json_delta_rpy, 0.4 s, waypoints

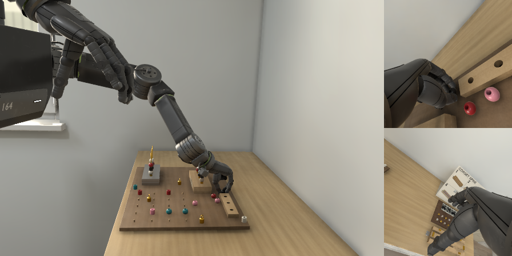R 434 -309 377, 0 0 -100, 100 0 0, 81, tips 13 -10 103, 18 89 104, 3 90 105, -11 90 102, -24 88 86. L 641 225 27, 8 23 -97, -89 -41 -17, 8, tips 12 -28 105, 20 -48 106, 5 -48 105, -8 -34 52, -18 -33 47. Base. Camera 608 -711 416, -8 98 -20, 100 9 3

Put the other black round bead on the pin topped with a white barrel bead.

{"right": {"position": {"x": 0.1, "y": 0.8, "z": 0.1}, "thumb": {"thumb_x": 0.0, "thumb_y": 0.1, "thumb_z": 0.0}}, "left": {"position": {"x": 0.0, "y": 0.0, "z": 50.0}, "grip": 0.00, "thumb": {"thumb_x": 1.0, "thumb_y": -5.7, "thumb_z": -1.4}, "index": {"index_x": -0.8, "index_y": 3.6, "index_z": -1.1}, "middle": {"middle_x": -0.4, "middle_y": 2.3, "middle_z": -0.9}, "ring": {"ring_x": -0.1, "ring_y": -0.1, "ring_z": -0.2}, "little": {"little_x": 0.2, "little_y": 0.1, "little_z": -0.3}}, "base": {"forward": 0.1, "left": -0.3, "turn_left": 0.0}}
